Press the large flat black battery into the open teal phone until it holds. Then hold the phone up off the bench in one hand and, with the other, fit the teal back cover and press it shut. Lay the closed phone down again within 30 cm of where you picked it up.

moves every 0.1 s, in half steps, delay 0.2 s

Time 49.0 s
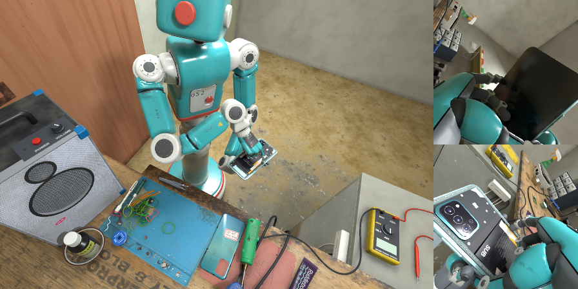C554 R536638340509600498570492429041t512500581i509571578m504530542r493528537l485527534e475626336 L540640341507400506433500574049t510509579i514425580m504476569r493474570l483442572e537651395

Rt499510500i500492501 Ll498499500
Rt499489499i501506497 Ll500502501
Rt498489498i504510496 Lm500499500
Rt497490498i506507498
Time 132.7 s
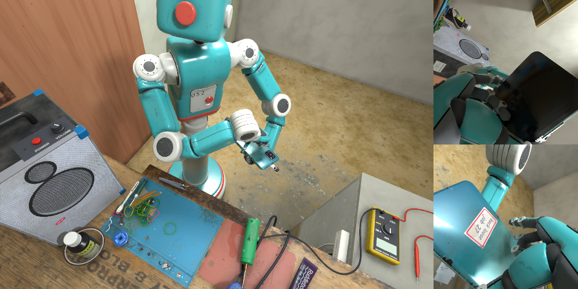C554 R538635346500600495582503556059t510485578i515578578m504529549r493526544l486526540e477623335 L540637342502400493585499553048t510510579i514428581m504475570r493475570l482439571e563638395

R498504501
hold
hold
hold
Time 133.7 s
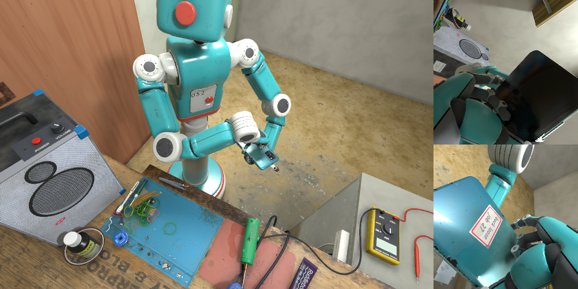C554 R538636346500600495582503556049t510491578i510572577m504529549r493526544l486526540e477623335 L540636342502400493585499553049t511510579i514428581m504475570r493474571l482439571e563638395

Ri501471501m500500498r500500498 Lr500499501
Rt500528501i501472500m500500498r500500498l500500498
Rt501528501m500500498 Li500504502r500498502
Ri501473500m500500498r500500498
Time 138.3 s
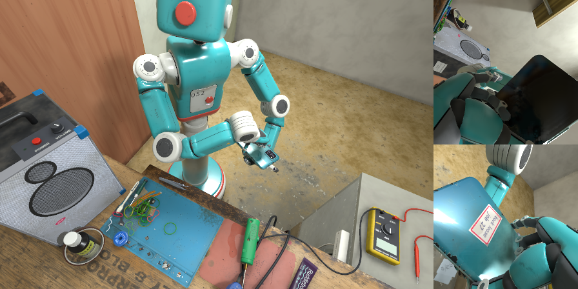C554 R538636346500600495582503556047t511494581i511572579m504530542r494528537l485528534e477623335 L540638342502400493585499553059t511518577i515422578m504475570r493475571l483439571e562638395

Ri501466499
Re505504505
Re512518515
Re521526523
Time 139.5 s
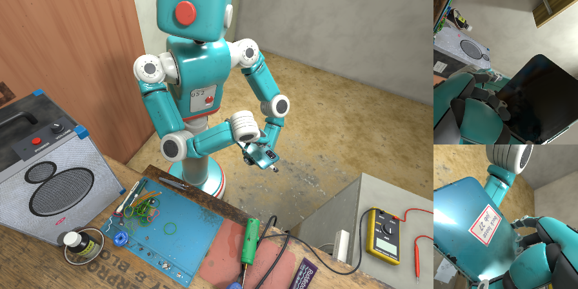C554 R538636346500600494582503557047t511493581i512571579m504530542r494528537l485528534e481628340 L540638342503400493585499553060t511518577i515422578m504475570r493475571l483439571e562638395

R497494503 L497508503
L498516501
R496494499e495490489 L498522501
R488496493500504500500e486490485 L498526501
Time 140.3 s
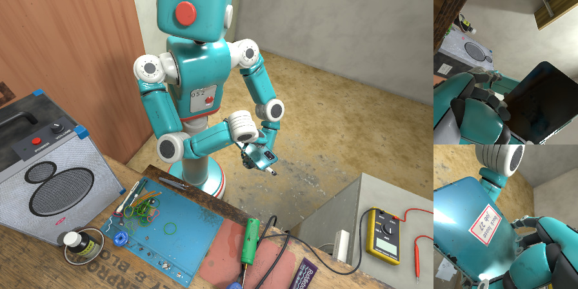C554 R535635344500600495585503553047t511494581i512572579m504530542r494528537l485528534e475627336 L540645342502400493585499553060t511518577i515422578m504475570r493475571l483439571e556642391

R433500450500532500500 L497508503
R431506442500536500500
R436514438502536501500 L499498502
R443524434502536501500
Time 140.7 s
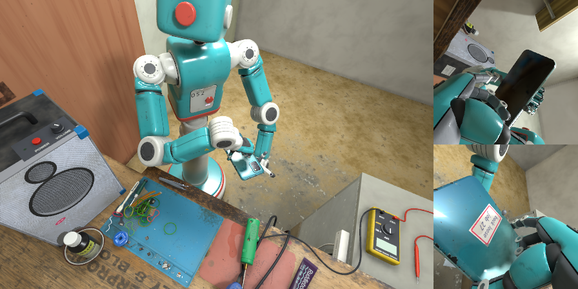C554 R523635334499600496594503534047t511494581i512572579m504530542r494528537l485528534e461627334 L540648342502400493585498553060t511518577i515422578m504475570r493475571l483439571e553643390

R449530433502536499500
R453534432500538500500
R457538433500538500500
R459538432500536500500
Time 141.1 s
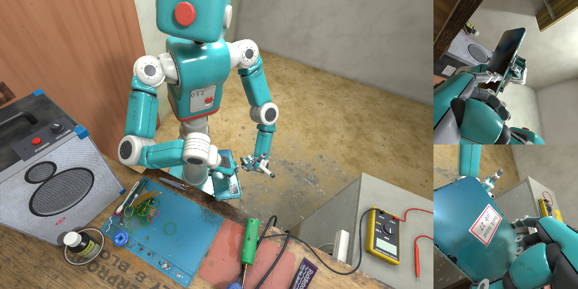C554 R511641320498600498600502508047t511494581i512572579m504530542r494528537l485528534e450629335 L540648342502400493585498553060t511518577i515422578m504475570r493475571l483439571e553643390

R459536432502536499500
R459534430502536499500
R459530430500536500500
R463524439500530500500
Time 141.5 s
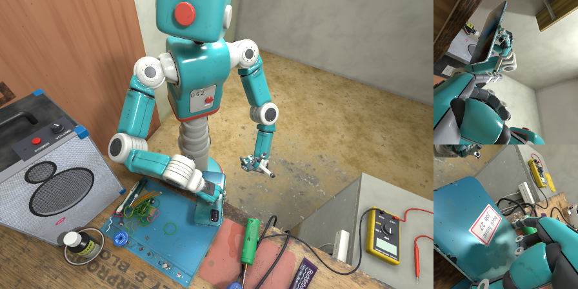C554 R502649305498600500598502481047t511494581i512572579m504530542r494528537l485528534e445630337 L540648342502400493585498553060t511518577i515422578m504475570r493475571l483439571e553643390

R471518454500524500500
R482512470500518500500
R489506480500512500500
hold
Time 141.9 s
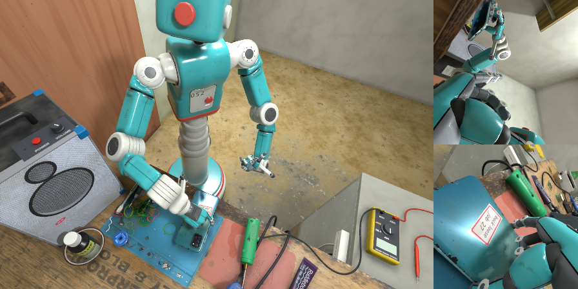C554 R495654293498600501592502461047t511494581i512572579m504530542r494528537l485528534e444629337 L540648342502400493585498553060t511518577i515422578m504475570r493475571l483439571e553643390

R498498499
hold
hold
hold
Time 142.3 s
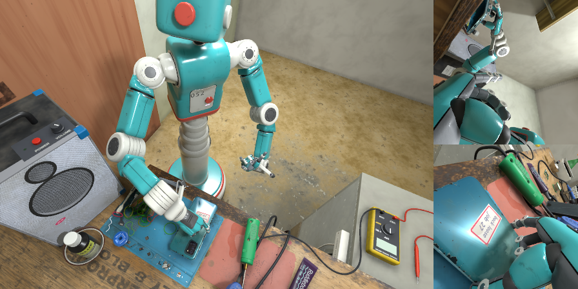C554 R494655291498600501591502458047t511494581i512572579m504530542r494528537l485528534e445629337 L540648342502400493585498553060t511518577i515422578m504475570r493475571l483439571e553643390

hold
hold
R502496506 L501496504
hold
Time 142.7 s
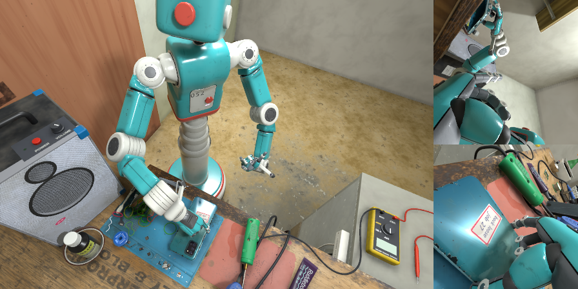C554 R494655291498600501591502458047t511494581i512572579m504530542r494528537l485528534e445629337 L540648342502400493585498553060t511518577i515422578m504475570r493475571l483439571e553643390

hold
R501498502
hold
hold
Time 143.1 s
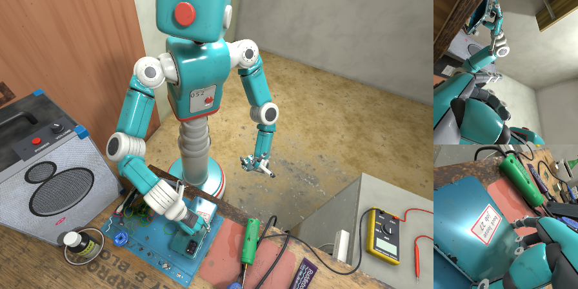C554 R494655291498600501591502458047t511494581i512572579m504530542r494528537l485528534e445629337 L540648342502400493585498553060t511518577i515422578m504475570r493475571l483439571e553643390

hold
hold
R501502504497502503500
R502506506495502503500
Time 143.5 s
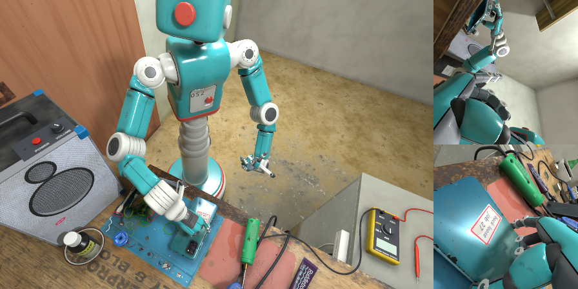C554 R495655291498600501591502458047t511494581i512572579m504530542r494528537l485528534e445629337 L540648342502400493585498553060t511518577i515422578m504475570r493475571l483439571e553643390

R502510506
R499510504
R499508502
R499504502
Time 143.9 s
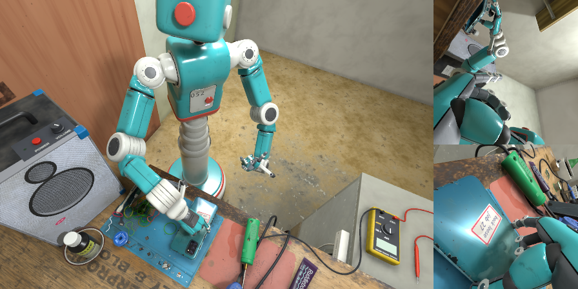C554 R495657291496600499590503457047t511494581i512572579m504530542r494528537l485528534e445630337 L540648342502400493585498553060t511518577i515422578m504475570r493475571l483439571e553643390

hold
hold
R501498504
hold
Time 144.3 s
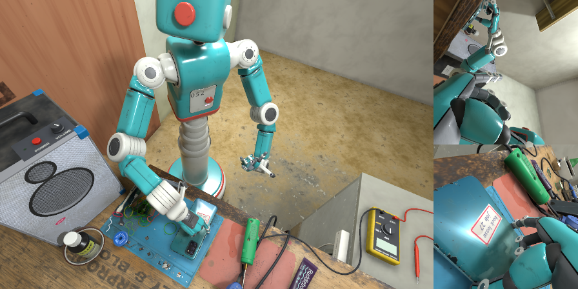C554 R495658291496600499590503457047t511494581i512572579m504530542r494528537l485528534e445630338 L540648342502400493585498553060t511518577i515422578m504475570r493475571l483439571e553643390

hold
hold
R499498502
R499500502
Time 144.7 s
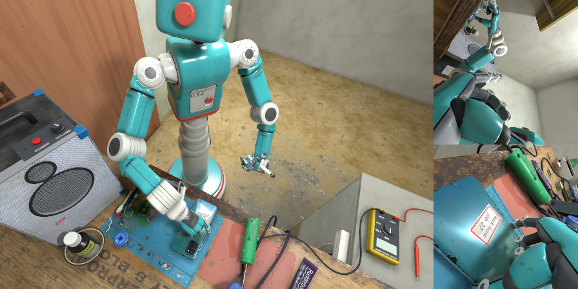C554 R495658292496600499590503457047t511494581i512572579m504530542r494528537l485528534e445631338 L540648342502400493585498553060t511518577i515422578m504475570r493475571l483439571e553643390

hold
hold
hold
hold
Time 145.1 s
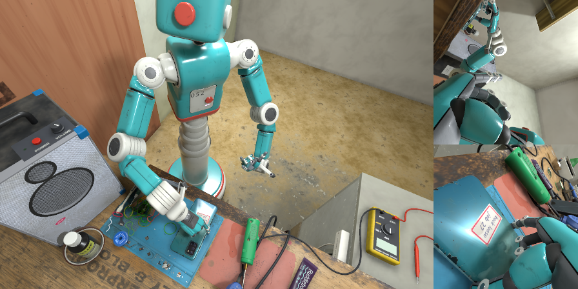C554 R494659291496600499590503457047t511494581i512572579m504530542r494528537l485528534e445631338 L540648342502400493585498553060t511518577i515422578m504475570r493475571l483439571e553643390

hold
R501500502
hold
hold
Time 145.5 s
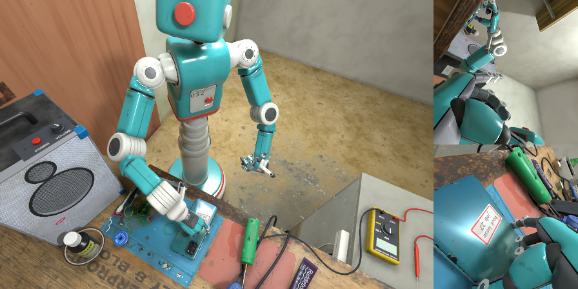C554 R494659291497600499590503457047t511494581i512572579m504530542r494528537l485528534e445631338 L540648342502400493585498553060t511518577i515422578m504475570r493475571l483439571e553643390

Rt499515501i500473502
Rt500505501i500491502
Rt500501500i500501500
Rt500501500i500500501
Ri500499500
hold
Rm500500501r500500501
Rt500503501i500498501
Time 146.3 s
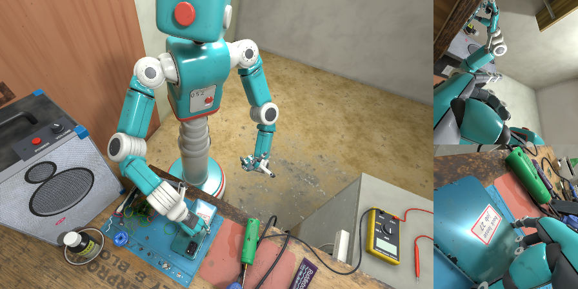C554 R495659291497600499590503457050t510491580i512573579m504530542r494528537l485528534e445631338 L540648342502400493585498553060t511518577i515422578m504475570r493475571l483439571e553643390

Rt502494498i501506497
Rt504491497
Rt505490496i504510495
Rt500494497i502501500
Rt497498499i501496503
Rt496501501i500496503
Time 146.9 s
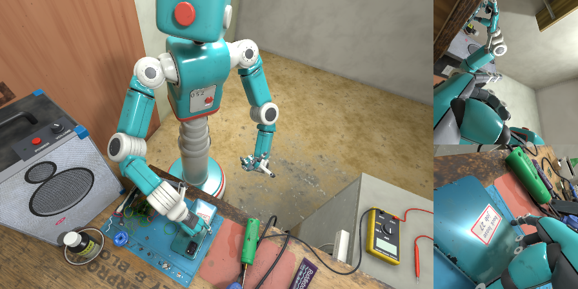C554 R495659291497600499590503457063t514483577i514581575m504530543r494528538l485528534e445631338 L540648342502400493585498553060t511518577i515422578m504475570r493475571l483439571e553643390

Rt498502501i500496503
Ri500497502
Rt499500500i500498502
Ri500500501
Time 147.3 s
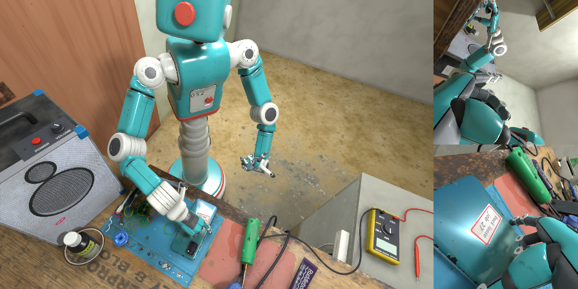C554 R495659291497600499590503457059t511484578i515577578m504530543r494528538l485528534e445631338 L540648342502400493585498553060t511518577i515422578m504475570r493475571l483439571e553643390

hold
Ri500503498
Ri500505497
Ri501504498
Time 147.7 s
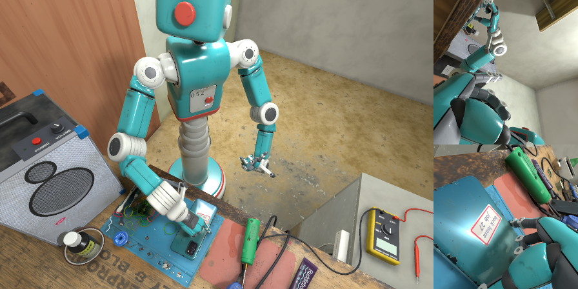C554 R495659291497600499590503457059t510485578i515576579m504530543r494528538l485528534e445631338 L540648342502400493585498553060t511518577i515422578m504475570r493475571l483439571e553643390

R499494504i501504498
R499488504
R501480502i500499500
R501474504
R507468511
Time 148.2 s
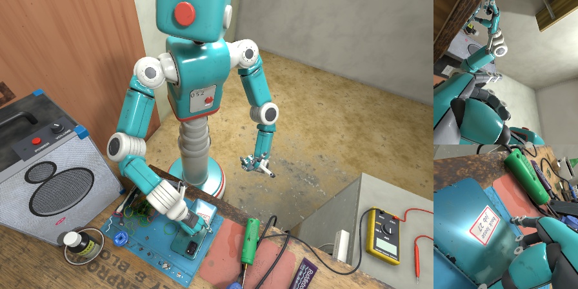C554 R495657291497600499590503457060t510485578i515580577m504530543r494528538l485528534e445630337 L540648342502400493585498553060t511518577i515422578m504475570r493475571l483439571e553643390

R515464519i499499501
R535460538i499499501
R552458556i500499501
R561458564i501500500
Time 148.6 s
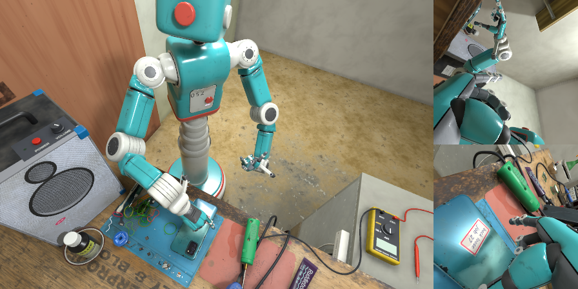C554 R498650295497600499590503457059t510485578i515578578m504530543r494528538l485528534e445629336 L540648342502400493585498553060t511518577i515422578m504475570r493475571l483439571e553643390

R561460564i500501500
R552466554
R541474545
R527480532
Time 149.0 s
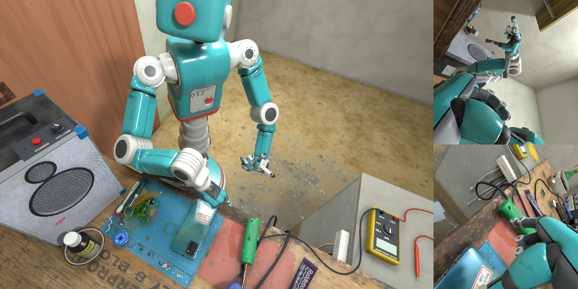C554 R510642307496600499590503457059t510485578i515578578m504530543r494528538l485528534e452629335 L540648342502400493585498553060t511518577i515422578m504475570r493475571l483439571e553643390

R518486522
R509492512
hold
hold
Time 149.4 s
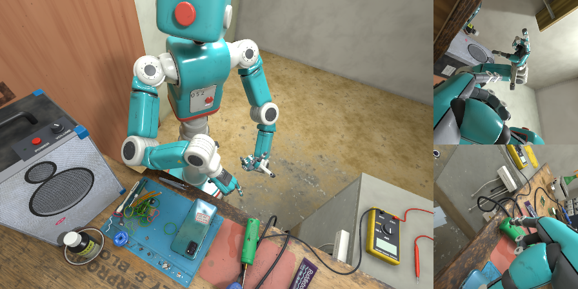C554 R515639312496600499590503457060t510485578i515578578m504530543r494528538l485528534e456629334 L540648342502400493585498553060t511518577i515422578m504475570r493475571l483439571e553643390

hold
hold
hold
R498500501
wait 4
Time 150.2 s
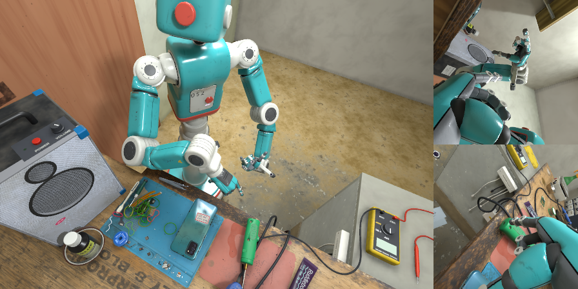C554 R515639312496600499590503457060t510485578i515578578m504530543r494528538l485528534e456629334 L540648342502400493585498553060t511518577i515422578m504475570r493475571l483439571e553643390

hold
hold
hold
hold
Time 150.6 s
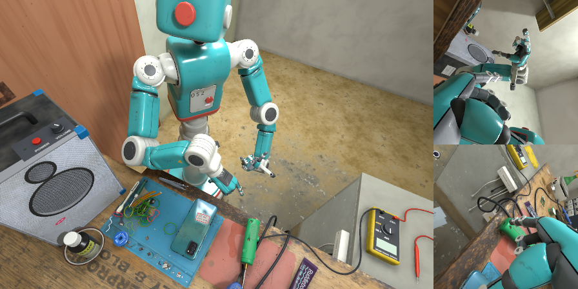C554 R515639312496600499590503457060t510485578i515578578m504530543r494528538l485528534e456629334 L540648342502400493585498553060t511518577i515422578m504475570r493475571l483439571e553643390

hold
hold
hold
hold
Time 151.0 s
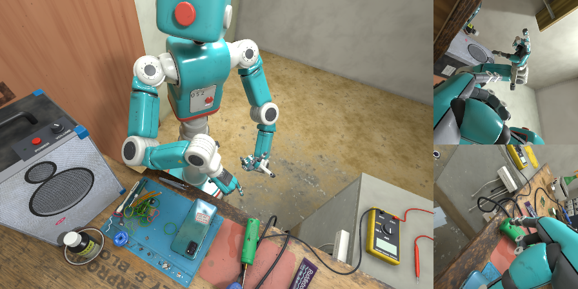C554 R515639312496600499590503457060t510485578i515578578m504530543r494528538l485528534e456629334 L540648342502400493585498553060t511518577i515422578m504475570r493475571l483439571e553643390

done
